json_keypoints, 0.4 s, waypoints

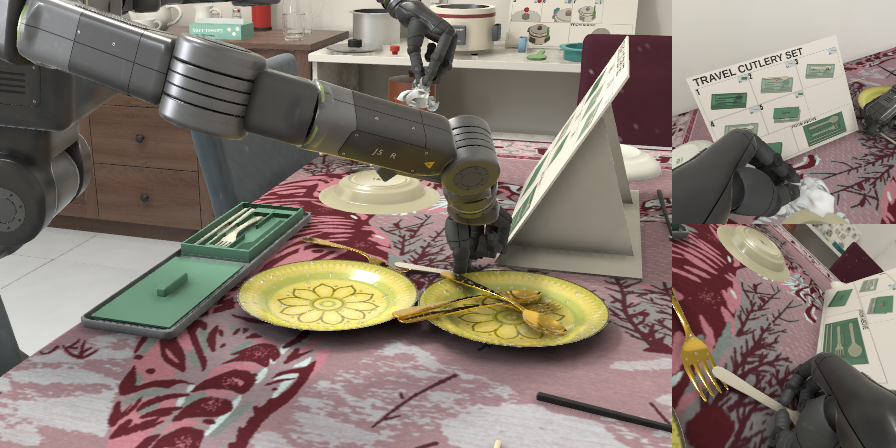R 612 -191 746, 0 0 -100, 29 96 0, 0, tips 18 35 107, 19 54 108, 6 44 66, -10 40 59, -21 40 53. L 580 152 953, -13 -41 -90, -95 30 0, 0, tips 19 -40 125, 26 -51 126, 6 -43 123, -10 -43 56, -22 -42 51. Base. Camera 479 -1302 1197, -3 95 -32, 100 3 -1
{"right": {"points": [612.2, -190.7, 866.2, 609.1, -200.1, 746.2, 615.0, -181.0, 746.2], "thumb": [17.6, 34.9, 106.8], "index": [19.4, 53.7, 107.8], "middle": [6.4, 43.6, 65.9], "ring": [-9.8, 40.5, 59.0], "little": [-21.2, 39.7, 53.2]}, "left": {"points": [595.3, 201.5, 1061.8, 570.5, 155.3, 953.4, 589.5, 149.3, 953.4], "thumb": [18.7, -39.8, 125.3], "index": [25.6, -50.7, 125.9], "middle": [6.0, -43.3, 123.5], "ring": [-10.4, -42.9, 56.1], "little": [-21.9, -41.7, 51.0]}, "base": [0.0, 0.0, 0.000]}

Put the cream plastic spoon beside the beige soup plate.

{"right": {"points": [612.2, -190.8, 873.4, 609.1, -200.3, 753.4, 615.0, -181.0, 753.4], "thumb": [18.2, 39.7, 104.6], "index": [19.9, 50.0, 106.0], "middle": [6.4, 44.6, 64.4], "ring": [-10.4, 41.1, 58.6], "little": [-21.0, 40.1, 52.7]}, "left": {"points": [595.4, 201.3, 1061.7, 570.6, 155.2, 953.3, 589.7, 149.2, 953.3], "thumb": [15.8, -51.8, 121.2], "index": [22.5, -42.9, 123.2], "middle": [5.9, -42.8, 122.9], "ring": [-10.5, -43.0, 55.8], "little": [-21.3, -41.0, 51.2]}, "base": [0.0, -0.1, 0.000]}
